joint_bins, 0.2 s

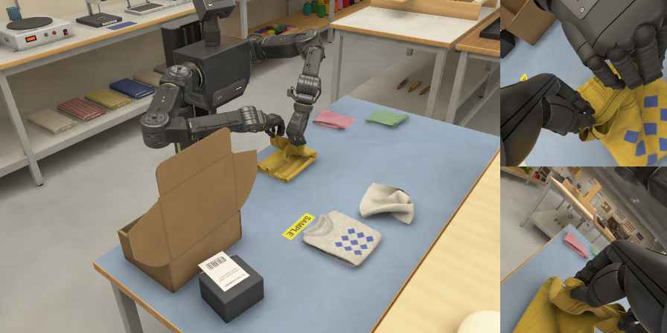R joints 77 61 -81 118 125 -45 -52, 417 -82 111, 0 38 -93, 0 93 38, 0, tips 13 28 105, 20 41 105, 2 39 106, -11 38 103, -23 40 92. L joints 107 3 -110 71 122 -62 -31, 515 -82 112, 0 31 -95, 0 95 31, 0, tips 14 -36 105, 19 -47 107, 4 -45 106, -11 -38 102, -23 -40 92. Torso joints 617. Base. Camera 1276 -1188 882, -56 63 -55, 76 65 -4

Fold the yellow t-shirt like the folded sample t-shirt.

111 138 133 123 142 127 100 0 128 128 128 128 128 128 128 128 128 128 128 128 128 128 128 117 112 131 109 120 121 130 0 128 128 128 128 128 128 128 128 128 128 128 128 128 128 128 128 128 128 128
